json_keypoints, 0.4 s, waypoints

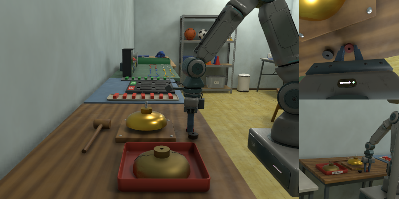R 421 -42 15, 1 0 -100, -22 -98 0, 28. Camera 573 872 338, 0 -97 -23, -100 0 0
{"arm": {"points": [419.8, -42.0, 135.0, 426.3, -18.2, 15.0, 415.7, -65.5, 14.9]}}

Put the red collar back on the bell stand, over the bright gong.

{"arm": {"points": [419.7, -41.9, 151.6, 423.1, -32.0, 31.6, 418.8, -51.6, 31.6]}}
